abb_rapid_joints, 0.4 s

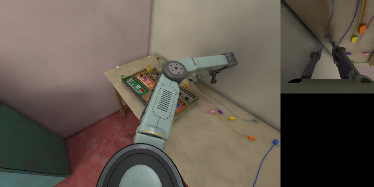R joints 15 99 102 58 107 79 96, 837 -437 51, 51 6 -86, -15 99 -2, 30. Torso joints 619. Base. Camera 235 0 546, 67 0 -75, 0 -100 0
MoveAbsJ [14.7,98.8,101.7,57.6,106.7,79.4,95.8], vmax, fine, tool0;
g_MoveTo 29.8;
Set_torso [618.9];
Set_base [0.0,0.0,0.0];

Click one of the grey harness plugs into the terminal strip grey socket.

MoveAbsJ [14.6,98.5,101.8,57.8,106.9,79.1,95.4], vmax, fine, tool0;
Set_base [0.0,0.1,0.0];
